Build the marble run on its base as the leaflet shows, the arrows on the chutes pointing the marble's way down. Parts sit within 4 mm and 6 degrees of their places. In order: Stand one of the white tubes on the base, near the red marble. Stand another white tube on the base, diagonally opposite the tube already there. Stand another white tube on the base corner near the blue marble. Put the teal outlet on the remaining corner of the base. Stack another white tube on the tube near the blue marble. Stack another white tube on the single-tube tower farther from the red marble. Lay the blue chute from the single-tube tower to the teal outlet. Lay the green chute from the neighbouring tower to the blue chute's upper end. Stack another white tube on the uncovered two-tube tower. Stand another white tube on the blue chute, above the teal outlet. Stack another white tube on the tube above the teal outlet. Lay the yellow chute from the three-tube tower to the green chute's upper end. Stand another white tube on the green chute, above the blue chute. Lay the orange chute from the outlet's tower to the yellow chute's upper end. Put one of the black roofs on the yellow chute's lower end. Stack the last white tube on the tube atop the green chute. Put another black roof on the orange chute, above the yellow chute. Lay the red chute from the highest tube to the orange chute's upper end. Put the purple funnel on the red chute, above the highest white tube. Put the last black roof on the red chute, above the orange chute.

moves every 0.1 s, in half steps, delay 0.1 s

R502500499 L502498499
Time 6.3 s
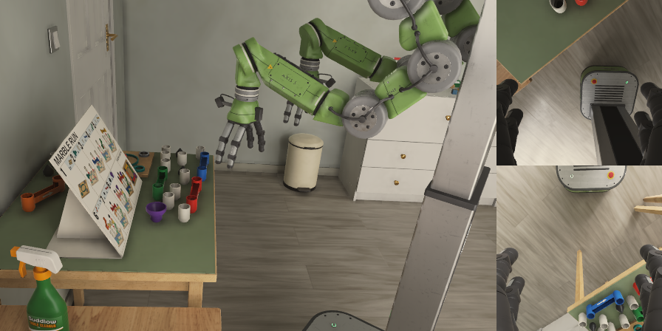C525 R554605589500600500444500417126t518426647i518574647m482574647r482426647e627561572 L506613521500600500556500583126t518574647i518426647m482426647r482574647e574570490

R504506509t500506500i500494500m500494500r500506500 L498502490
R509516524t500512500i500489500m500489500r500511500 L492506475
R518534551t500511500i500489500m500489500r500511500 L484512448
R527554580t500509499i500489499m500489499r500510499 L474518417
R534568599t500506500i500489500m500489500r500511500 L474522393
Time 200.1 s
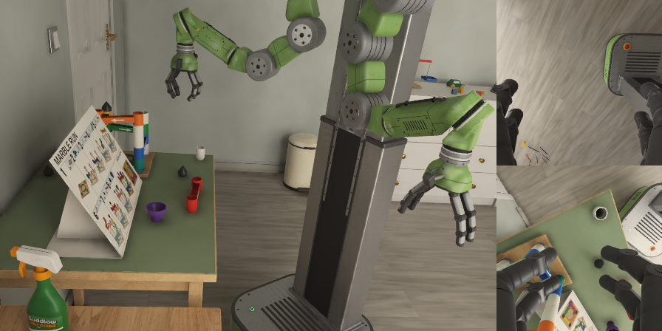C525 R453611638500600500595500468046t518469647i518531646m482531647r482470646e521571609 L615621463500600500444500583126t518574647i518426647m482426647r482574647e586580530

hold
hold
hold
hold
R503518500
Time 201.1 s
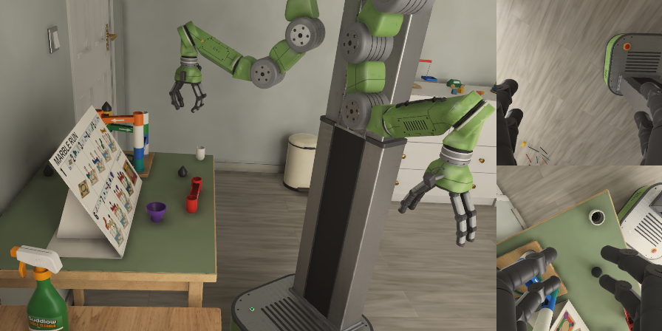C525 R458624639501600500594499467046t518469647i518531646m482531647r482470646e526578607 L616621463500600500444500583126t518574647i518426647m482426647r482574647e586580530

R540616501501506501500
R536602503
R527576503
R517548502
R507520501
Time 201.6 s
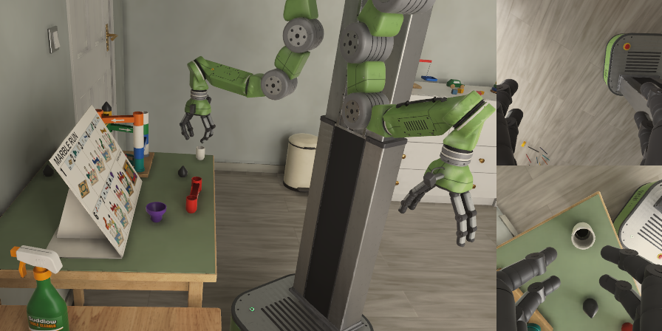C525 R468651639501600500593499463046t518469647i518531646m482531647r482470646e535584603 L616621463500600500444500583126t518574647i518426647m482426647r482574647e586580530

R504506498
hold
hold
R501518501500502500500
R501540501
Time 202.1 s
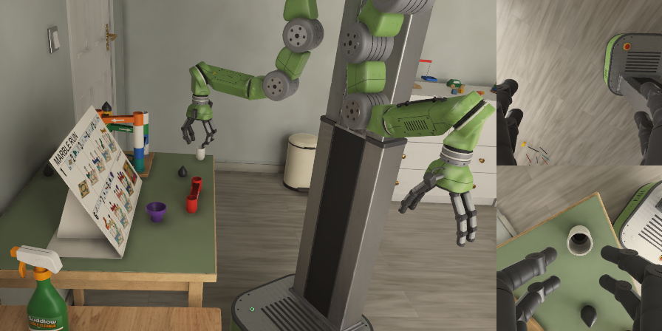C525 R469654639500600500593500463046t518469647i518531646m482531647r482470646e535584602 L616621463500600500444500583126t518574647i518426647m482426647r482574647e586580530

R503550500
R503548500
R501536501
R503522500
R500510500
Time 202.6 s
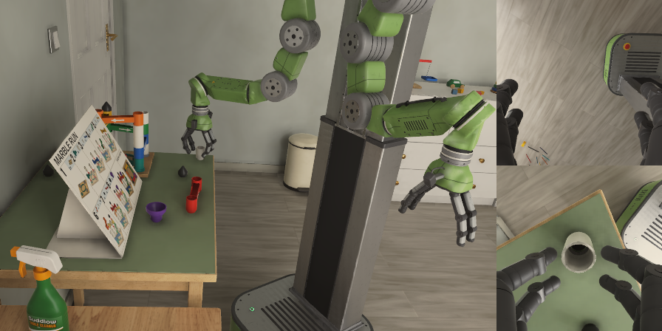C525 R469665639501600500593499463046t518469647i518531646m482531647r482470646e534586603 L616621463500600500444500583126t518574647i518426647m482426647r482574647e586580530

R500506500
hold
hold
hold
Rt500506500i500495500m500494500r500505500
Rt500511500i500489500m500489500r500511500
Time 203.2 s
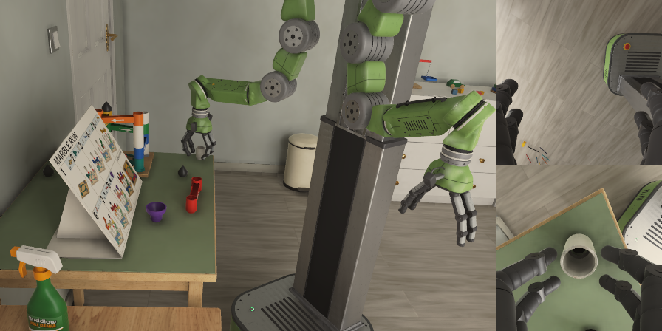C525 R469666639500600500593500463046t518469647i518531646m482531647r482470646e534586603 L616621463500600500444500583126t518574647i518426647m482426647r482574647e586580530

Rt500512500i500488500m500488500r500512500
Rt500511500i500488500m500488500r500512500
Rt501500500i500501500m500495500r500505500
Rm500495500r500505500
Rt500515494i500479492m500484493r500515493
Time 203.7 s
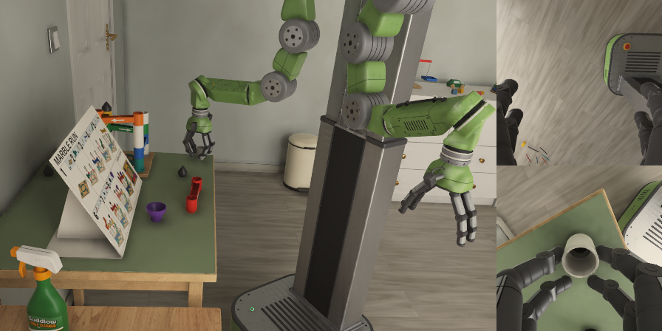C525 R469666639500600500593500463031t518478648i518525648m482517647r482483646e534586603 L616621463500600500444500583126t518574647i518426647m482426647r482574647e586580530

Rt500528487i500462482m500469482r500531483
Rt500536480i500452471m500462472r500538473
Rt500534481m500470479r500530479
R501492499m500471480r500529480
R501476499
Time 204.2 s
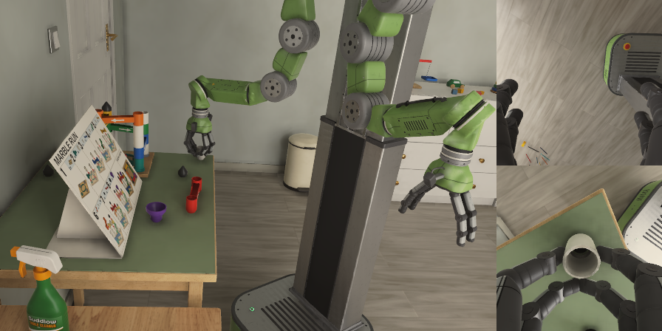C525 R469666639500600500593500463026t519481646i518523646m482505641r482495641e534586603 L616621463500600500444500583126t518574647i518426647m482426647r482574647e586580530

R490452496t500533482
R469426493
R447410487
R428408481
R418412477
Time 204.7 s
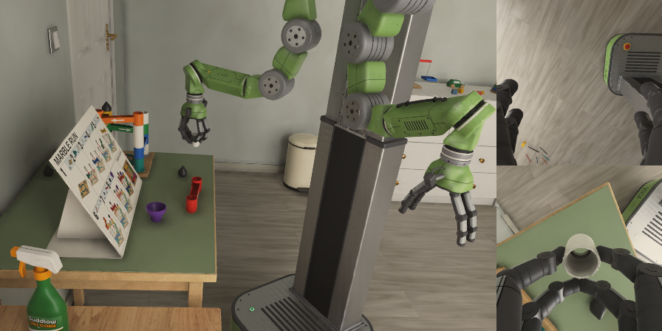C525 R462650637500600501593500463026t519481646i518523646m482505641r482495641e532584604 L616621463500600500444500583126t518574647i518426647m482426647r482574647e586580530

R414414476
R413416477
R413416477
R412418474
R410418474
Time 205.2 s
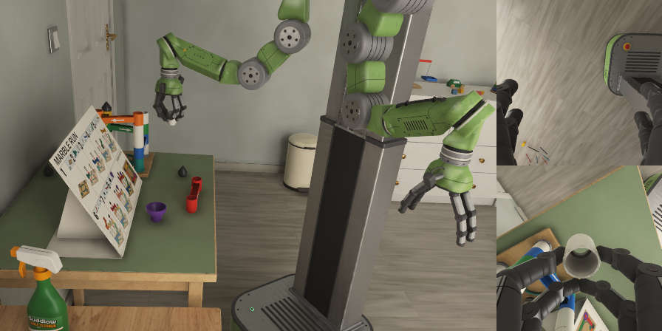C525 R441631632500600501593500463026t519481646i518523646m482505641r482495641e514579609 L616621463500600500444500583126t518574647i518426647m482426647r482574647e586580530

R410430477
R413444483
R429464486
R450476492
R474488496i501452471
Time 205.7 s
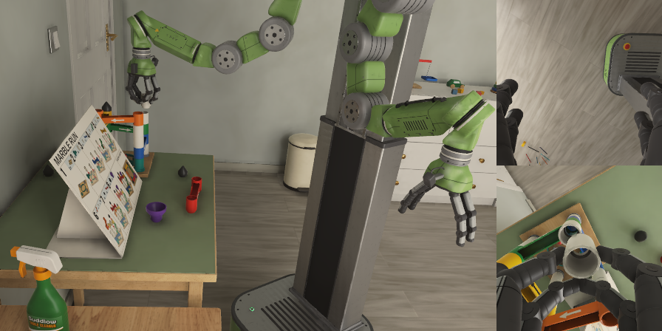C525 R418615626501600500593499463026t519481646i518523646m482505641r482495641e492568611 L616621463500600500444500583126t518574647i518426647m482426647r482574647e586580530

hold
R501498499t499533483i501452471
Ri501452471
Ri501452471
R503500503i501452471
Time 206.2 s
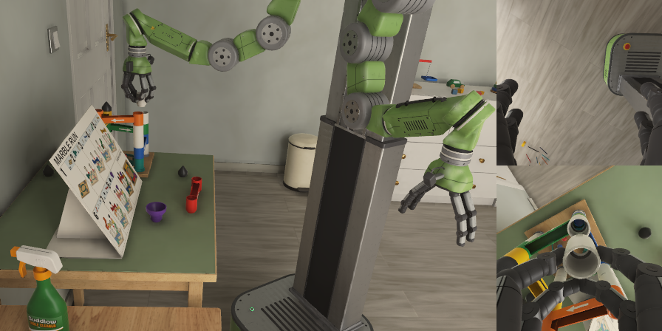C525 R415614626500600500593500463026t518481646i518523646m482505641r482495641e489566611 L616621463500600500444500583126t518574647i518426647m482426647r482574647e586580530

R505504507i501452471
R506510511i501452471
R506514514497500500500i501452471
R506514514i501452471
R505514513i501452471
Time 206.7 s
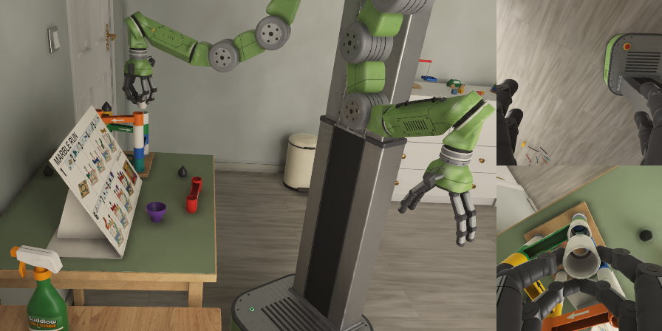C525 R416616628501600499593499463026t518481646i518523646m482505641r482495641e490567612 L616621463500600500444500583126t518574647i518426647m482426647r482574647e586580530

R505514507i501452471
R504512504
R503510503
R503512500
R503514500
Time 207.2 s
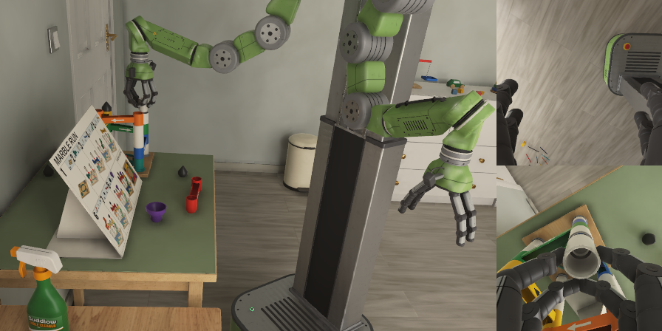C525 R416620630501600499593499463026t518481646i518523646m482505641r482495641e490568613 L616621463500600500444500583126t518574647i518426647m482426647r482574647e586580530

R503516500
R503516500
R504522498
R504522498
hold
